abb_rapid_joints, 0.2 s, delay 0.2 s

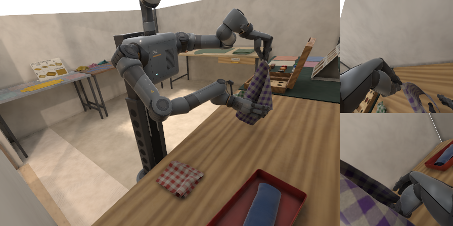R joints 44 17 -62 92 152 69 -19, 618 124 968, 71 65 -27, 68 -73 0, 36, tips 17 20 123, 26 73 124, 6 73 124, -15 73 121. L joints 63 60 -47 124 42 -112 99, 579 182 1188, 20 4 -98, -77 -62 -18, 0, tips 15 -40 123, 24 -48 124, 6 -47 124, -13 -47 121. Torso joints 706. Base. Camera 749 -716 1379, -58 66 -47, 78 61 -11
T_ROB_R: MoveAbsJ [43.9,17.4,-62.2,92.5,151.8,68.9,-19.1], vmax, fine, tool0;
T_ROB_R: g_MoveTo 36.5;
T_ROB_R: Set_thumb [17.0,20.3,123.3];
T_ROB_R: Set_index [25.9,73.2,124.5];
T_ROB_R: Set_middle [5.6,73.3,124.2];
T_ROB_R: Set_ring [-14.9,73.0,121.1];
T_ROB_L: MoveAbsJ [63.1,59.6,-47.4,124.3,41.7,-112.5,99.2], vmax, fine, tool0;
T_ROB_L: g_MoveTo 0.0;
T_ROB_L: Set_thumb [14.6,-40.3,123.1];
T_ROB_L: Set_index [23.5,-47.8,124.1];
T_ROB_L: Set_middle [5.6,-47.0,124.0];
T_ROB_L: Set_ring [-12.6,-47.2,120.8];
Set_torso [706.1];
Set_base [0.0,0.0,0.0];

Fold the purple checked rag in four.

T_ROB_R: MoveAbsJ [43.1,18.0,-62.6,94.0,151.3,69.7,-19.1], vmax, fine, tool0;
T_ROB_R: g_MoveTo 24.8;
T_ROB_R: Set_thumb [17.1,26.2,123.3];
T_ROB_R: Set_index [25.7,66.7,124.5];
T_ROB_R: Set_middle [5.6,66.7,124.2];
T_ROB_R: Set_ring [-14.6,64.6,121.1];
T_ROB_L: Set_thumb [20.4,-65.9,111.5];
T_ROB_L: Set_index [22.7,-32.4,116.5];
T_ROB_L: Set_middle [5.6,-40.6,119.9];
T_ROB_L: Set_ring [-12.3,-47.2,120.8];
